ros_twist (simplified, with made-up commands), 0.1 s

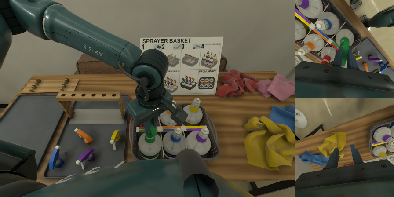R 331 -330 1056, 16 3 -99, -19 98 0, 34. L 325 71 1004, 0 -1 -100, -74 67 0, 14. Base. Head 15 48. Camera 105 20 1377, 65 17 -74, 26 -97 0

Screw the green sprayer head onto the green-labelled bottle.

right_twist: {linear: {x: 0.000, y: 0.000, z: 0.000}, angular: {x: 0.00, y: 0.00, z: 0.00}}
right_gripper: {position: 0.034}
left_twist: {linear: {x: 0.000, y: 0.000, z: 0.000}, angular: {x: 0.01, y: 0.01, z: 1.92}}
left_gripper: {position: 0.000}
cmd_vel: {linear: {x: 0.000, y: 0.000}, angular: {z: 0.00}}
head: {pan: 0.00, tilt: 0.00}
